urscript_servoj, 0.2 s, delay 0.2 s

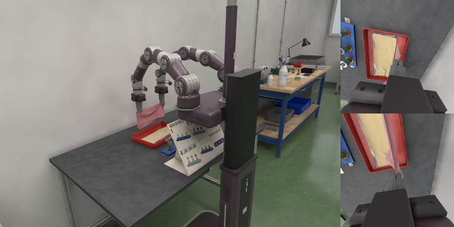R joints -8 57 11 62 1 50 -87, 579 -110 226, 0 1 -100, 100 9 0, 2. L joints -7 51 15 69 0 44 102, 558 124 227, 1 0 -100, 100 9 1, 2. Torso joints 911. Base. Camera -700 1060 761, 67 -66 -34, -71 -70 -4
servoj([-0.1473, 0.9970, 0.1898, 1.0822, 0.0156, 0.8699, -1.5237]) # right
rq_move(248) # right
servoj([-0.1275, 0.8868, 0.2612, 1.2101, 0.0029, 0.7728, 1.7862]) # left
rq_move(249) # left
set_torso([0.911])
set_base([0.000, 0.000, 0.0000])

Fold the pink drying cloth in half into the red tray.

servoj([-0.1469, 0.9958, 0.1902, 1.0837, 0.0137, 0.8691, -1.5237]) # right
rq_move(246) # right
servoj([-0.1278, 0.8862, 0.2614, 1.2112, 0.0006, 0.7725, 1.7892]) # left
rq_move(247) # left
